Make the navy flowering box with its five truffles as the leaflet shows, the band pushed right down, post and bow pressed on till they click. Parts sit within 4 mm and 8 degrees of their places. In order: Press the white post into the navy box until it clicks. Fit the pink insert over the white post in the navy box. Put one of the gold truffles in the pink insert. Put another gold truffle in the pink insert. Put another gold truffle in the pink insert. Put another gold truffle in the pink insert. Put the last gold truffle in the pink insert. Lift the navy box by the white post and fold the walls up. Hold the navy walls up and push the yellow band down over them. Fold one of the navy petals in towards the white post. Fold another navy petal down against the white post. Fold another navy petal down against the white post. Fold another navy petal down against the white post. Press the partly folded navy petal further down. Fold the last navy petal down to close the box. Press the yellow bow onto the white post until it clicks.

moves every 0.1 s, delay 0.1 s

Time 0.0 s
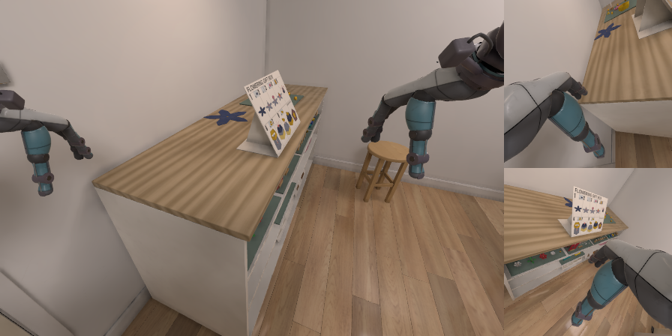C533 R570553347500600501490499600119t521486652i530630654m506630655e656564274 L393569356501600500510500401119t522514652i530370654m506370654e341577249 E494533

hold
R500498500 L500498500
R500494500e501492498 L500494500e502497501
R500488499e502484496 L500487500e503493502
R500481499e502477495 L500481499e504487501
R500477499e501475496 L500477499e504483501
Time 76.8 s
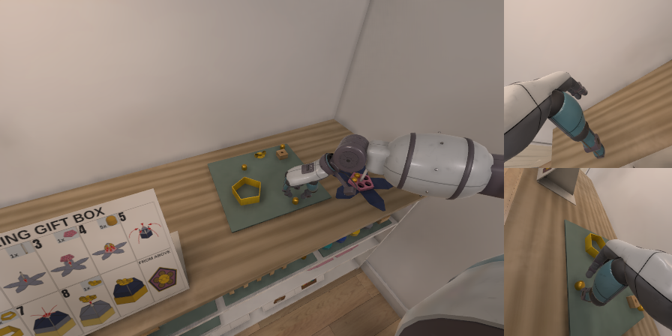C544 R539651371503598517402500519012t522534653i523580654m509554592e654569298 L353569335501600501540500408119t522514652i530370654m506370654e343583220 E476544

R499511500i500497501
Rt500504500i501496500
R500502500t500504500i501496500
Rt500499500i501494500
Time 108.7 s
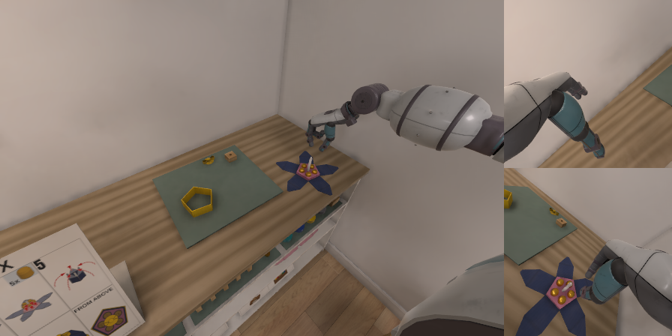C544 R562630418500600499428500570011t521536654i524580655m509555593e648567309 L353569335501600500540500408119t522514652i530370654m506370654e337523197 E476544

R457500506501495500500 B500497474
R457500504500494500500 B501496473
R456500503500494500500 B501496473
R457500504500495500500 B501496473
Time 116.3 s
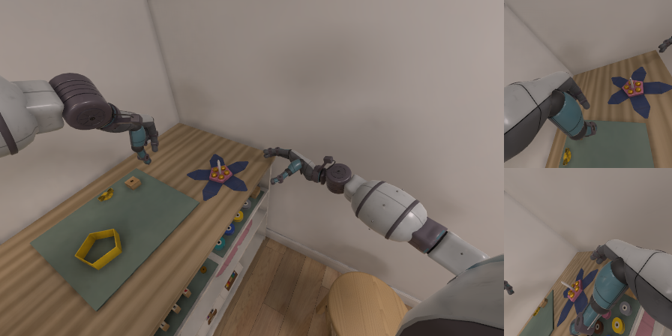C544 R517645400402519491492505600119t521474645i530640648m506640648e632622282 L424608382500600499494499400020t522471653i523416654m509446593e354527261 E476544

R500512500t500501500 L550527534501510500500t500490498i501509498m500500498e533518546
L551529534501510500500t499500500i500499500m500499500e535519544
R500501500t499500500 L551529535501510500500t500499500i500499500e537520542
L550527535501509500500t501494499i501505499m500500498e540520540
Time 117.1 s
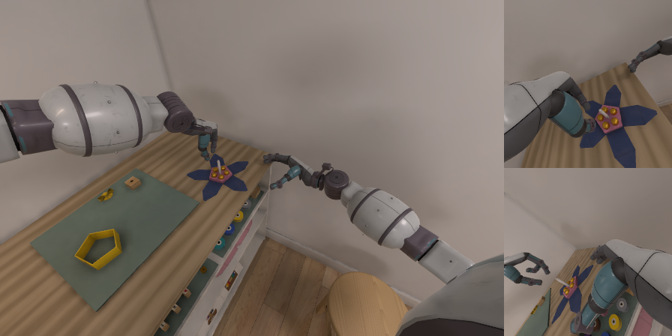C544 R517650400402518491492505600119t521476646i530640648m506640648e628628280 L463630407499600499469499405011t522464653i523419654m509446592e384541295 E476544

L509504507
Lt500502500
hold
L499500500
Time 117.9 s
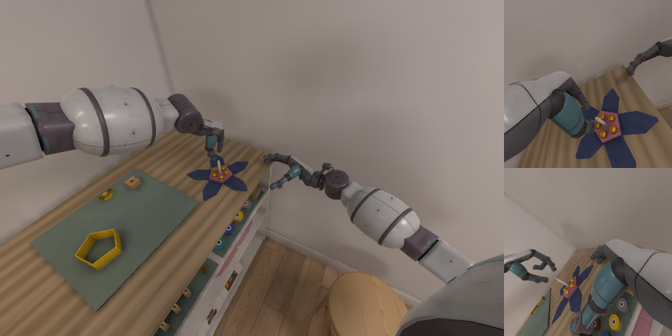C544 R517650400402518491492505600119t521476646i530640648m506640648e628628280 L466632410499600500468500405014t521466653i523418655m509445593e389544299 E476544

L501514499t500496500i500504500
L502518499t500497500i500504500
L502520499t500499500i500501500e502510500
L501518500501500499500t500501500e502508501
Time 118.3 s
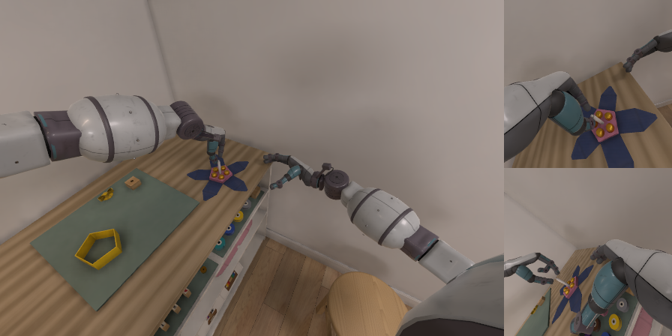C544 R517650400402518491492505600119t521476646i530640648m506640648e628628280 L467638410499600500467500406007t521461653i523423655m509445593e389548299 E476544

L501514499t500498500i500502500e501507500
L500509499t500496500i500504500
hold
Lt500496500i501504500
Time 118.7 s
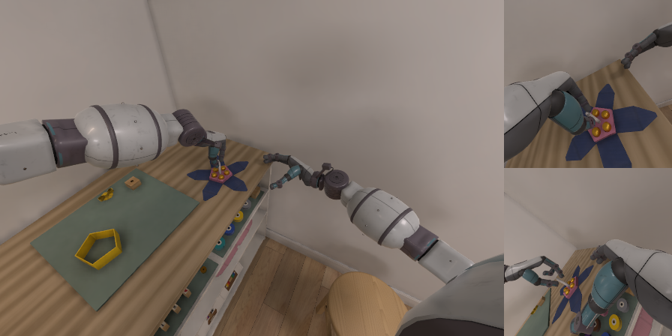C544 R517650400402518491492505600119t521476646i530640648m506640648e628628280 L467643410500600501467501406004t521459653i524425655m509445593e390551299 E476544

Lt500496500i501504500
Lt500496500i501504500
Lt500501500i500504500
Lt500497499i500503499m500500499
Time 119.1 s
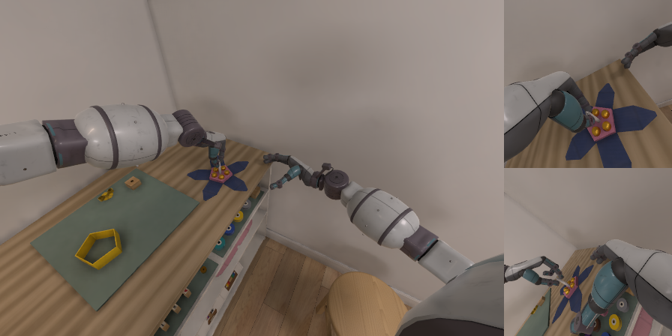C544 R517650400402518491492505600119t521476646i530640648m506640648e628628280 L467643410500600501467501406000t521456653i525428655m509445593e390551299 E476544

Lt501492497i501507497m500500496
Lt501486496i502511496
Lm500500496
L500500500m500500496
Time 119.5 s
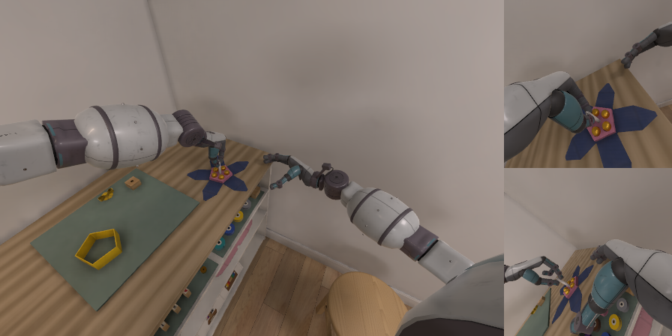C544 R517650400402518491492505600119t521476646i530640648m506640648e628628280 L467643410500600501467501406000t521455653i525430654m509445589e390551299 E476544

Lm500500496
Lm500500496
Li502511496m500500496
hold
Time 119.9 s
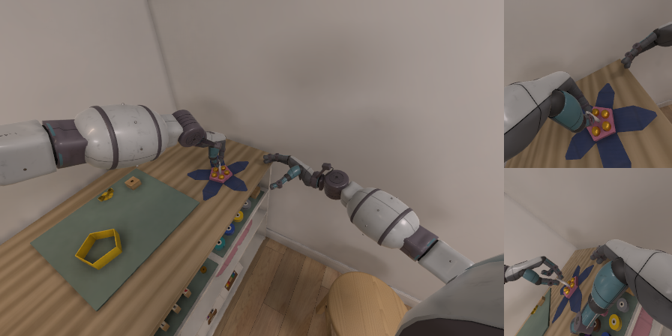C544 R517650400402518491492505600119t521476646i530640648m506640648e628628280 L467643410500600501467501406000t521454653i525429655m509445585e390551299 E476544

L500498500m500500496
L500494500
L500487500
L500478500t502489496m500499498
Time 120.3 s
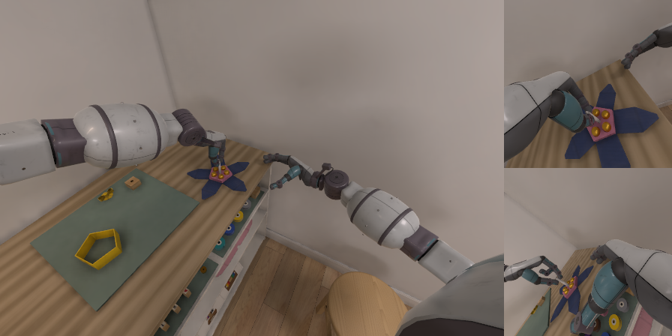C544 R517650400402518491492505600119t521476646i530640648m506640648e628628280 L467642410500600501467501406000t521454653i525430655m509445580e390551299 E476544

R498500500 L500469500e497481499
R494500499 L500462500500502500500e496477498
R486501498 L501460498500507500500e494479496
R476502497 L501464494500515500500
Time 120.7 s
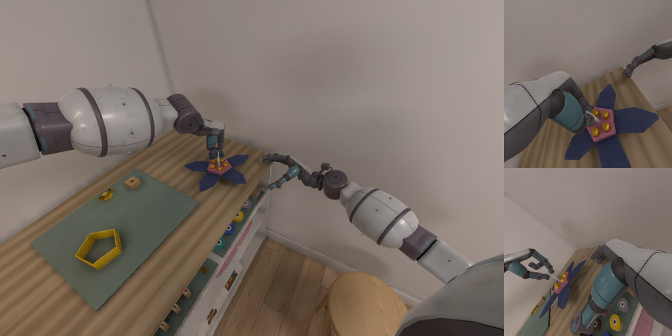C544 R515650400402518491492505600119t521476646i530640648m506640648e627628280 L467629410500600501465501406000t521454652i525430654m509444579e388544298 E476544

R467503496 L501472491499522500500
R464504496 L500483489499528500500
R464503496 L501491489499531499500e492532494
R463504496 L502496488499534499500e497552495
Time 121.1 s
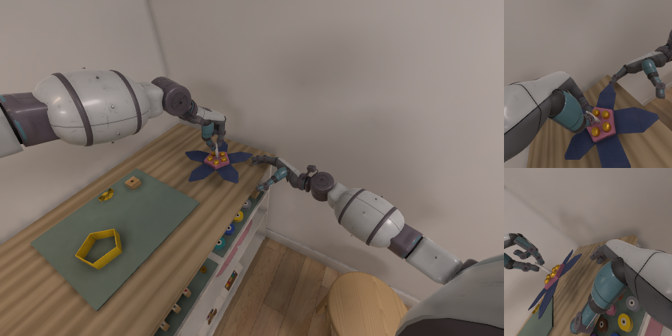C544 R503651399402518491492505600119t521476646i530640648m506640648e624630284 L467619406499600501438500422000t521454652i525430654m509444579e385542296 E476544

R460503496 L502499486499537499500e506562498
R457503496 L501500485499539499500e514550502
R455503495 L501501485499538499500e518530507
R456504495 L502501487499533499500e518513510
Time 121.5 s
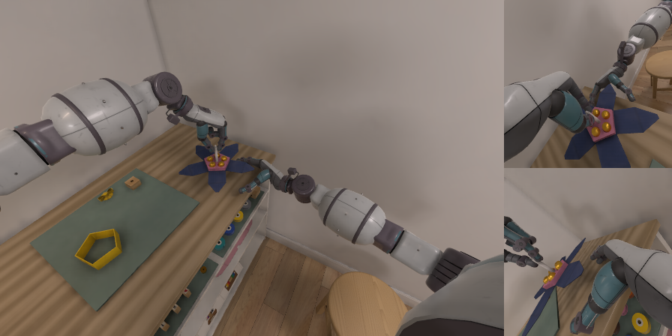C544 R486652397402518491492505600119t521476646i530640648m506640648e619630291 L468618400500600501407501462000t521454652i525430654m509444579e386562294 E476544

R459503495 L502501491499524499500e515506509
R466503496 L501500495499514500500e511502506
R476502497 L501501497499506500500e506500504
R487502498
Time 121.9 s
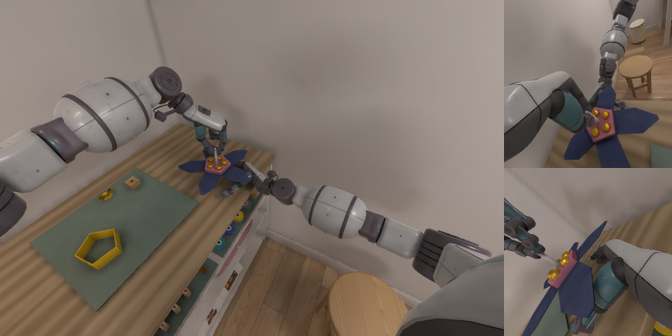C544 R470653395402518491492505600119t521476646i530640648m506640648e613627302 L469618396502600501400502491000t521454652i525430654m509444579e391566297 E476544

hold
R499500500
R500500501
hold
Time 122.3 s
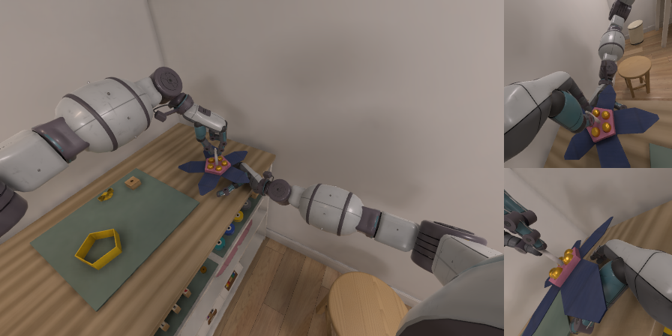C544 R468653395402518491492505600119t521476646i530640648m506640648e613623307 L469618396502600500400502491000t521454652i525430654m509444579e391566298 E476544

hold
hold
hold
L500503500500499499500
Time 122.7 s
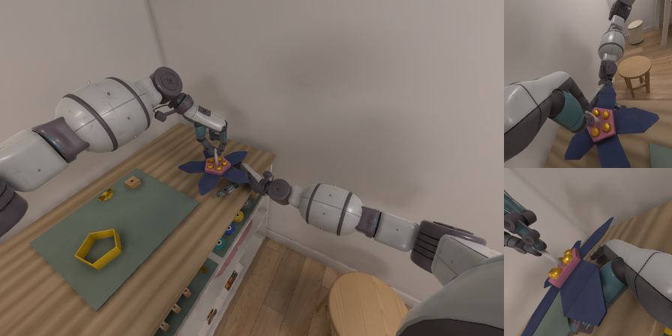C544 R468654395402518491492505600119t521476646i530640648m506640648e613624307 L469618396502600500400502491000t521454652i525430654m509444579e391566298 E476544

L500508500500498498500
L500516500500498498500
L500521500501498498500
L500526500501498498500
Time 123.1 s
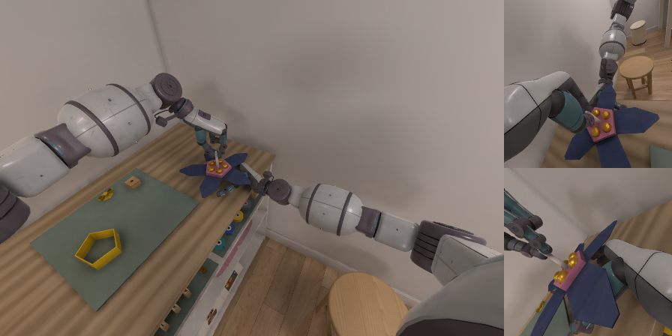C544 R468654395402518491492505600119t521476646i530640648m506640648e613624307 L469623396504600500401504489000t521454652i525430654m509444579e391568297 E476544

L499528500
L500528500t503489497e504512498
L501527500e504510499
L501526500
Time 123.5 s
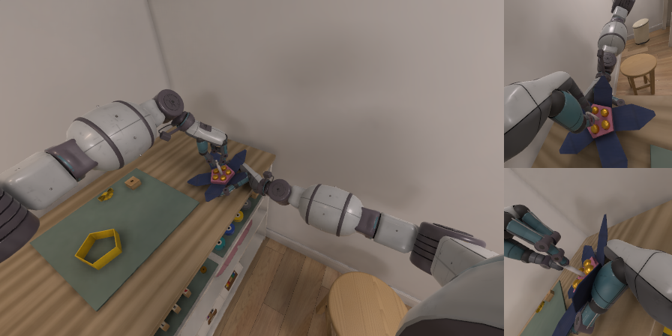C544 R468654395402518491492505600119t521476646i529641647m506640648e612624306 L469633396506600500401506487000t522456653i525431654m509444579e392575296 E476544

L502526499
Rt502500500i502498501 L502519500
L501511500
Ri501498500 L500499500
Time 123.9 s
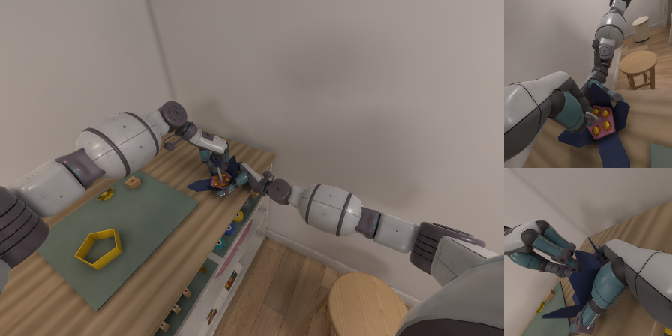C544 R468654395402518491492505600119t521476646i530641647m506640648e612624306 L469642396505600501401505487000t522456653i525431654m509444579e393579295 E476544

Ri501498500 L500487500
L500472500
L500463500500497500500e491479501
L501463500500489500500
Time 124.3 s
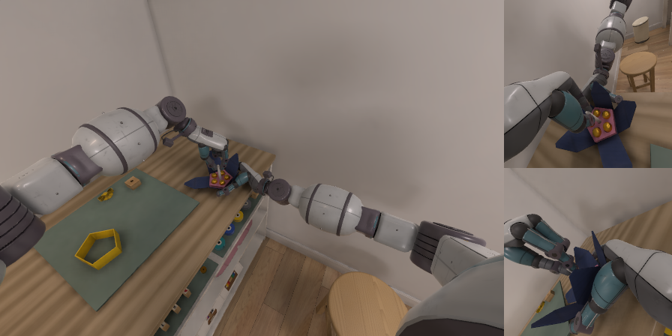C544 R468654395402518491492505600119t522476646i531639647m506640648e613624306 L469635396505600501401505487000t522455653i525430654m509444579e393577295 E476544

Rt500502501i499501500 L500471499500480501500
Rt499506502i499499500m500499500 L500485498499472501500e473479486
Rt499500500i499501500m500500501 L499492499500467500500e472475486
R500499500 L500497499500465499500e475474487
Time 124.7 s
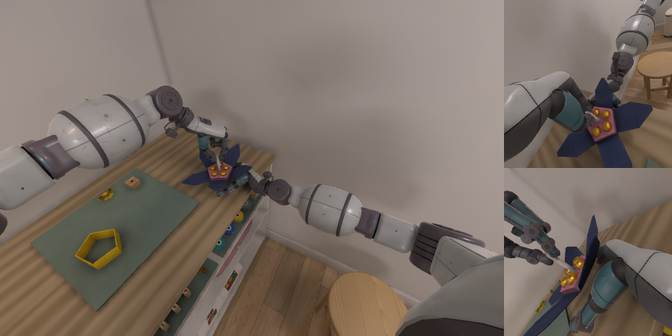C544 R468654395402518491492505600119t522478647i530639647m506640648e612624306 L469626396503600501407504464000t522455653i525430654m509444579e385569292 E476544

Rt500497499 L501499499501466499500e481482488
L501499499501467500500e488498490
L501499499501466500500e494521490
L501500499501464500500e502541491
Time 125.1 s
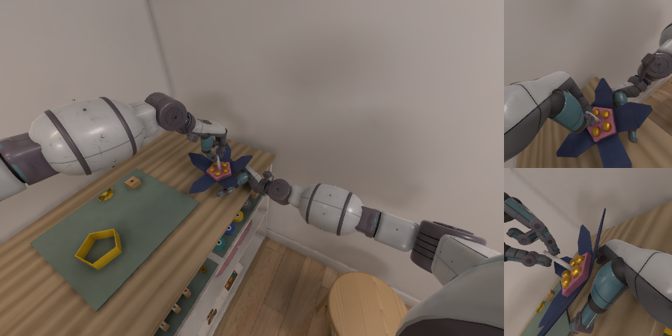C544 R468654395402518491492505600119t521477646i530640647m506640649e613623307 L469625396502600503438504422000t522455653i525430654m509444579e377562288 E476544

L500499500502465500500e507540494
L499498501502472500500
L500499501501481501500
L500500500501490501500
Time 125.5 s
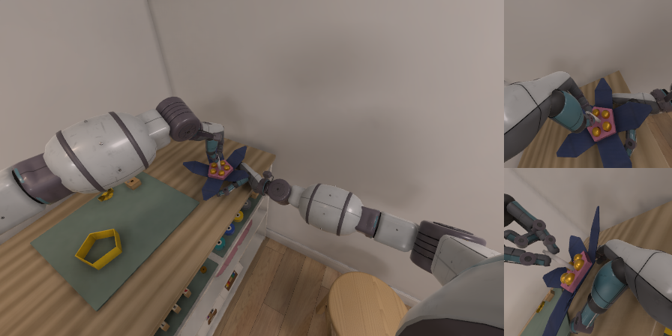C544 R468654395402518491492505600119t521477646i530640647m506640649e613624307 L469624396502600505476505403000t522455653i525430654m509444579e379575286 E476544

L501500500
hold
hold
hold
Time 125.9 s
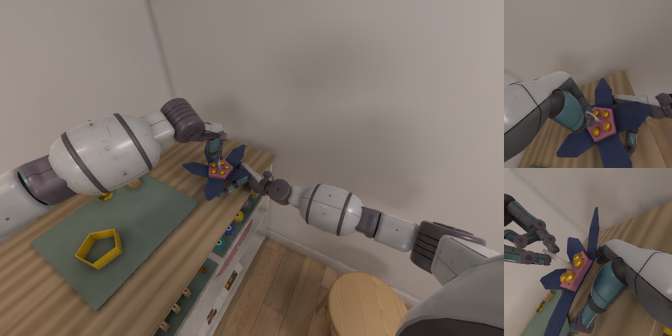C544 R468654395402518491492505600119t521477646i530640647m506640649e613624306 L469624396502600506482506402000t522455653i525430654m509444579e380576286 E476544

hold
hold
L500503500498501501500
L500508500497502501500
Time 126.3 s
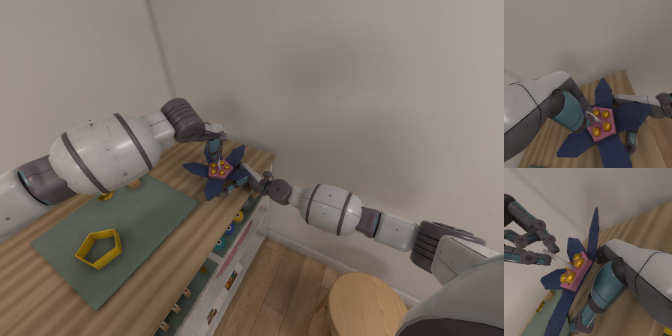C544 R468654395402518491492505600119t521477646i530640647m506640649e613624306 L469624396501600506481506402000t522455653i525430654m509444579e379576286 E476544

L501516500497503501500
L501523500498503501500
L501526500
L500526500e504510499
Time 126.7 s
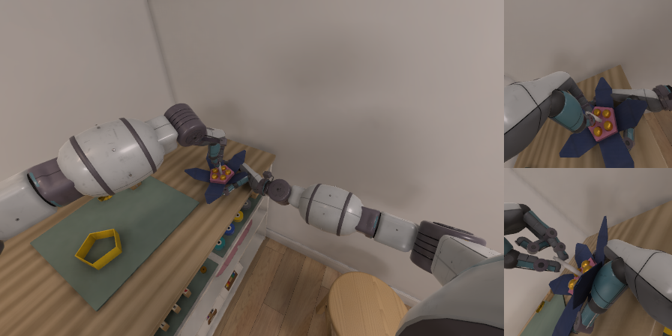C544 R468654395402518491492505600119t521476646i530640647m506640649e613624306 L469631396500600502478502402000t522455653i525430654m509444579e381577287 E476544

L500525500500500500500e503510499
L500524499e503510498
L500519499
Rt502500500 L500511500
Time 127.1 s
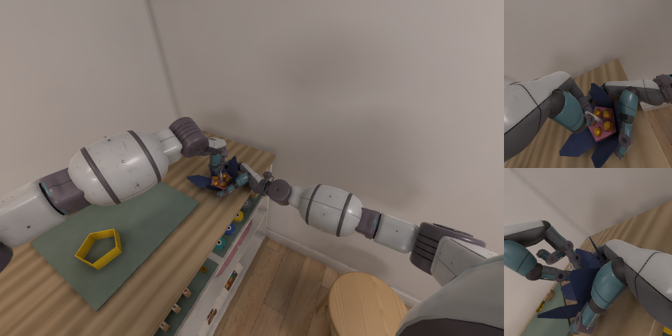C544 R468654395402518491492505600119t520476646i529640647m506640649e612624306 L469641396499600501478501403000t522455653i525430654m509444579e382582286 E476544

L500505500
Ri501499501
L500500500
Ri501499500m500498501
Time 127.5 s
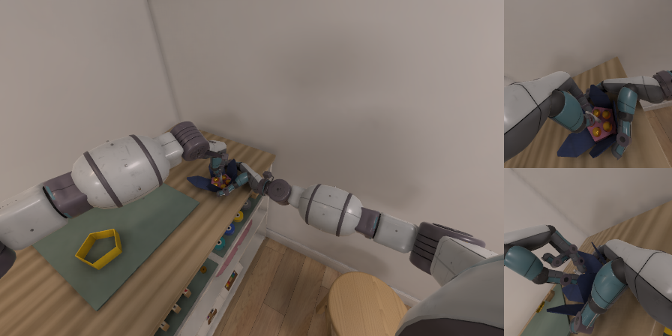C544 R468654395402518491492505600119t522476646i530640648m506640649e612624306 L469643396499600502478502403000t522455653i525430654m509444579e383583286 E476544

Rm500494503
Rm500491505
Ri500501500m500489505
Rm500489503
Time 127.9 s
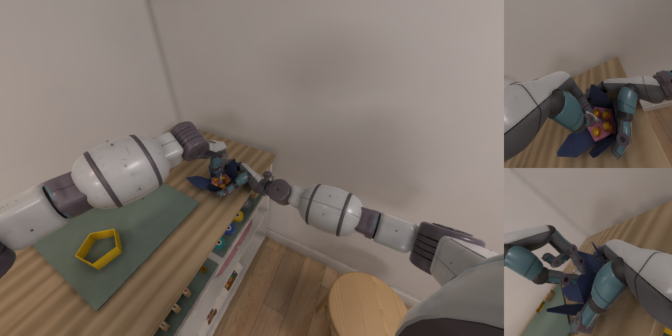C544 R468654395402518491492505600119t522476646i530640647m506633653e612624306 L469643396499600502478502403000t522455653i525430654m509444579e383583286 E476544

Ri500501500m500489501
Rt500503501i500497501m500502500
Rt500507503i500494502m500504500
Rt500512504i500492503m500503500
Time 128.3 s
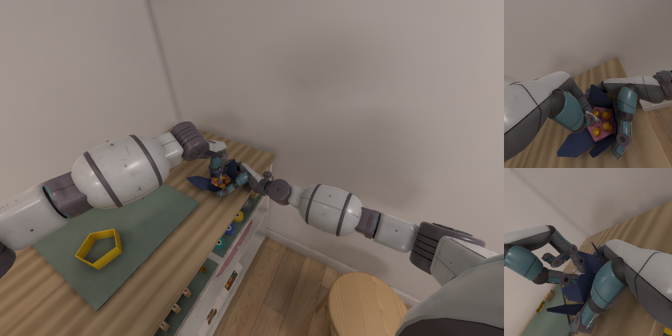C544 R468654395402518491492505600119t521478646i530640647m506626655e612624306 L469643396499600502478502403000t522455653i525430654m509444579e383583286 E476544

Ri500493502
Rt500508502i500493503m500496500
Ri500494503 L500500500
Rt500503501m500497500
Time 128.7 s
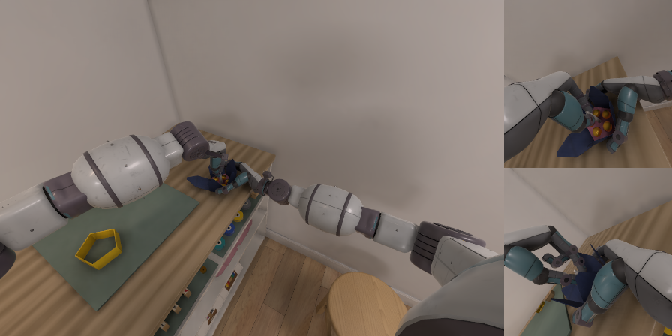C544 R468654395402518491492505600119t521489650i530633650m506625655e612624306 L469643396499600502478502403000t522455653i525430654m509444579e383583286 E476544

Rt500503501i499495502m500498500
Rt500503502m500498501
Rm500498500
Rt501503501i500497501
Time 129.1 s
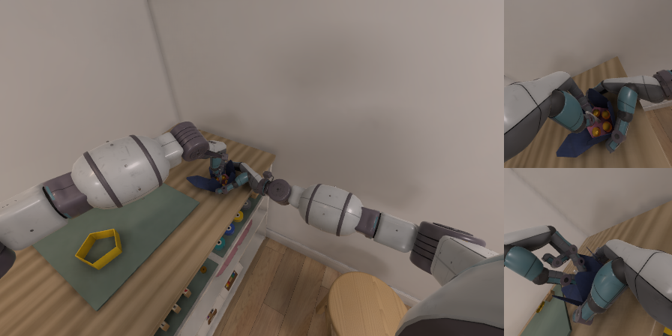C544 R468654395402518491492505600115t521490651i529629652m506623655e612624306 L469643396499600502478502403000t522455653i525430654m509444579e383584286 E476544

Rt500505501i500496502m500494499
Rt500508504i500493504
Rt500514503i500486503m500488499
Rt500509502i500489502m500492500
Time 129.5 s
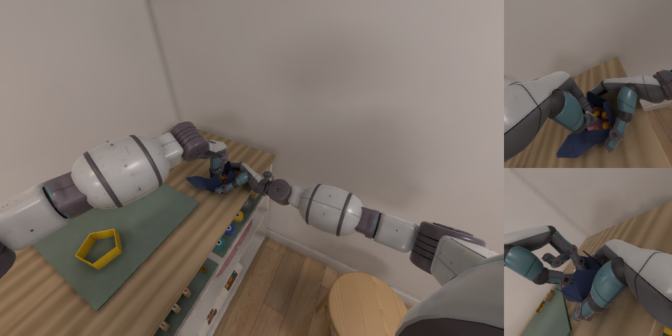C544 R468654395402518491492505600107t521494653i529626655m506617654e612624306 L469643396499600502478502403000t522455653i525430654m509444579e383583286 E476544

Rt500510501i500489501m500494500
Rt500507501i500496501 L500500500t502490497i501508497
Rt500504501i500499501m500497501 Lt500496499i500503499
Rt499502500i501500500m500498500 Lt500501500i500499500
Rt499501500i500499500
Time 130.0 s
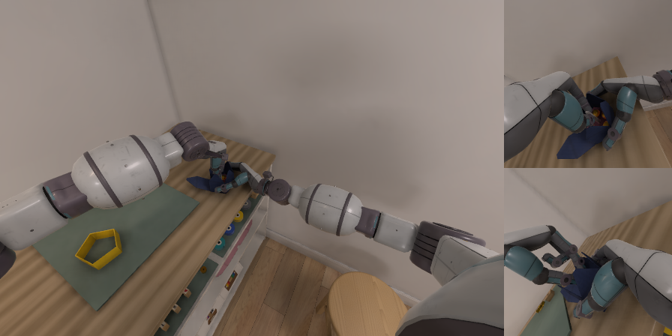C544 R468654395402518491492505600099t522497654i530621655m506613654e612624306 L469643396499600502478502403000t522455653i525430654m509444579e383584286 E476544

Rt500501500m500499500 Lt500501500
Lt500501500i500499500
Rt500500501 Lt501502500i500497500
Lt500504500i499495500
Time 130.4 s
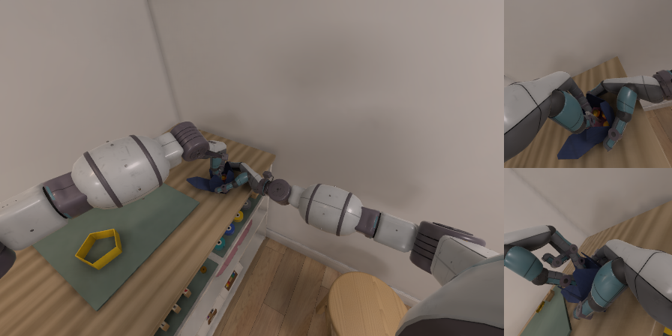C544 R468654395402518491492505600101t521496653i530621655m506613654e612624306 L469643396499600502478502403000t522457653i525428655m509444579e383583286 E476544

Rt500501500i500500499 Li499497500
Rt500504500i500499500 Li500498500
Rt501507501i500497501m500497500 L500499500
Rt500504501i500499501 L500494500
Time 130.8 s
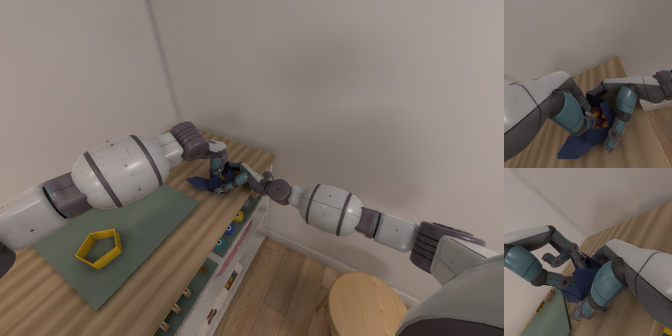C544 R468654395402518491492505600102t521494653i530621654m506613655e612624306 L469643396499600502478502403006t522461653i524424654m509444579e383584286 E476544

L500487500499500500500
Rt500502500m500498500 L500479500
Rt500502500 L500473501499500500500i499499500m500501506
L500474501499500500500t500501500m500502509
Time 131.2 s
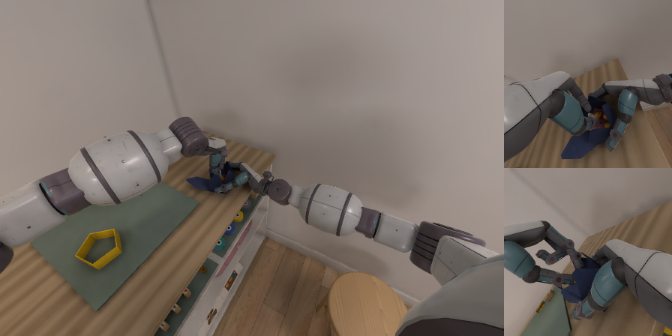C544 R468654395402518491492505600102t521495654i530622655m506613655e612624306 L469640396499600501478501402007t522461653i525424654m509444579e382581286 E476544

Rt500501500i500499500m500499500 L500480500i499498500m500502509e498487504
L500490500t499501500m500500506
Rt500501500 Lm500499505
L500500500m500500503
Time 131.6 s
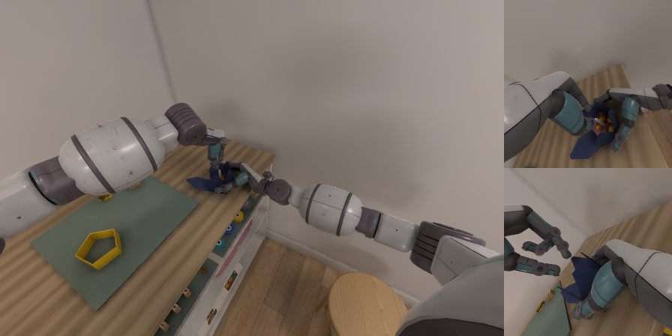C544 R468654395402518491492505600101t521495653i530621655m506613655e612624306 L469630396499600500478500402007t522462653i524422655m509446588e381577287 E476544

L500500500m500500503
hold
Le499493501
Le497480504
Le495469506
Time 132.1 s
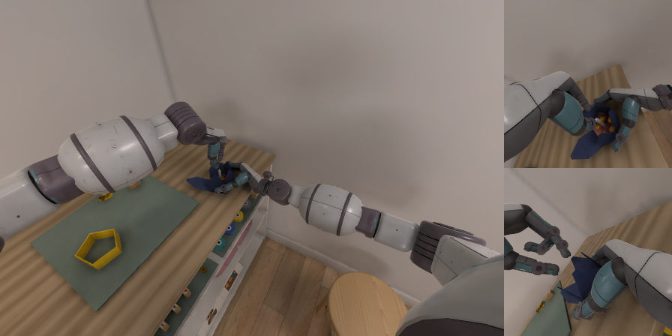C544 R468654395402518491492505600101t521495653i530621655m506613655e613624306 L469630396500600500478500402008t521462653i524422655m509446592e381576288 E476544

Rt500500501 Le496464507
Le497464507
Rt500501500 L500499500499500499500e499463507
Le501464507
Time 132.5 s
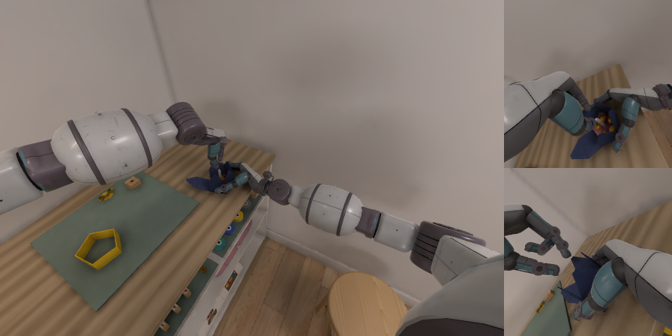C544 R468654395402518491492505600103t521493653i530621655m506613655e613624306 L469630396499600500478500402008t521462653i524422655m509446593e380562290 E476544

Rt500504500i500498500m500498500 L500499500e503463506
Ri500499500 Le505463506
Le507463507
Rt500501501 Le509463507
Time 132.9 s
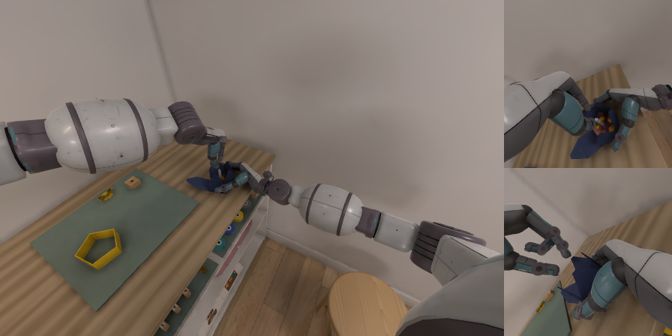C544 R468654395402518491492505600100t521496653i530620655m506613655e613624306 L469630396500600500478500403008t521462653i524422655m509446593e381548293 E476544

Le508470505
hold
Rt500501500
hold
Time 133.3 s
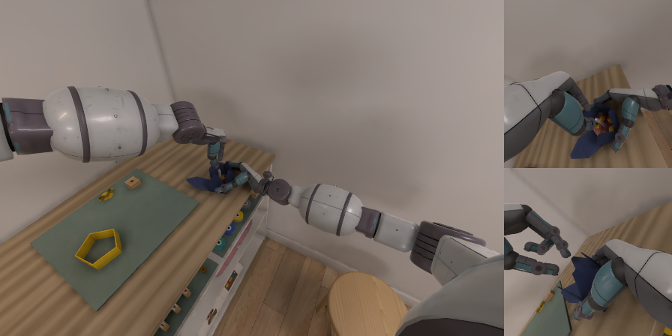C544 R468654395402518491492505600102t521494653i530621655m506613655e612624306 L469630396500600500478500403008t521462653i524422655m509446593e384537295 E476544

hold
hold
Rm500499500 L495500495500502500500t500502500i499498500
L488500489500506500500t500506500i499495500
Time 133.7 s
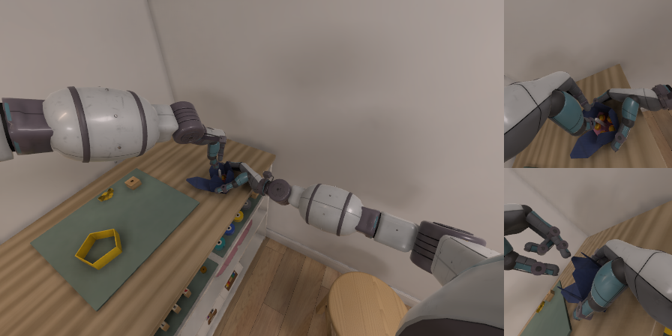C544 R468654395402518491492505600102t521494653i530621655m506613655e613624306 L469630396500600500478500403008t521462653i524422655m509446593e384537295 E476544

L476500480500512500500t500509500i499492500e475493479
L466499471500517500500t500511500i499490500e467489470
L457499464500520499500t500511500i498489500e460490461
L453499459500523499500t500511500i499489500e458495456
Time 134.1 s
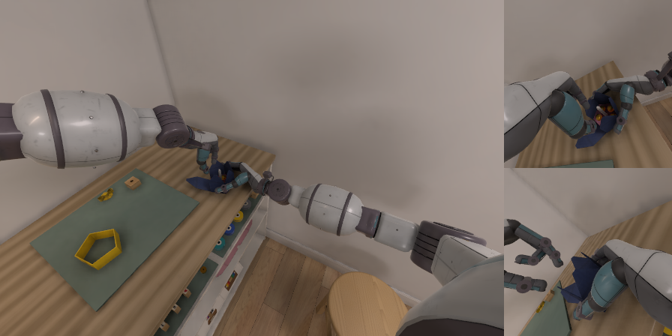C544 R468654395402518491492505600102t521494653i530621655m506613655e612624306 L463630391499600500467500406017t521468653i523416655m509446593e375534288 E476544

L452500459500524499500t500511500i499489500e459502454
L453499460499524499500t500512500i500489500e461514452
L453499460499524499500t500512500i500489500e461533447
L450499457499525500500t500512500i500489500
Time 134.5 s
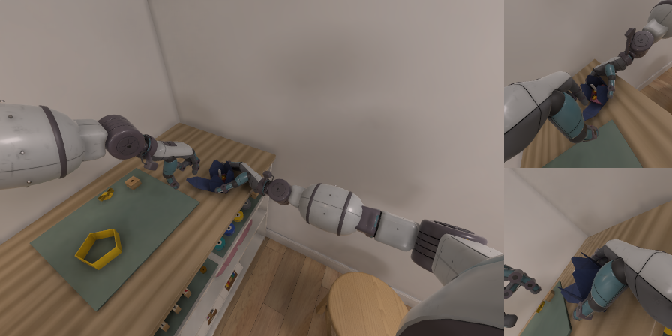C544 R468654395402518491492505600102t521494653i530621655m506613655e613623307 L442630374499600501436500423040t521484653i521400655m509446593e359535270 E476544

L447501455499526500500t500512500i500489500
L447499455499526500500t500511500i500489500
L448500455498526499500t500511500i500489500e482517458
L448500455498526500500t500511500i500489500e485510461
